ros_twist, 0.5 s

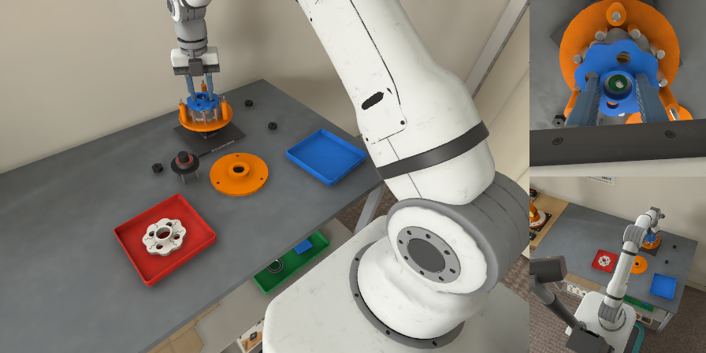R 705 -11 131, 0 0 -100, -47 -88 0, 36. Base. Camera 44 282 541, 55 -43 -72, -61 -80 0

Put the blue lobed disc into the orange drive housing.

twist: {linear: {x: -0.001, y: -0.001, z: -0.018}, angular: {x: 0.00, y: 0.00, z: 0.00}}
gripper: {position: 0.026}
cmd_vel: {linear: {x: 0.000, y: 0.000}, angular: {z: 0.000}}
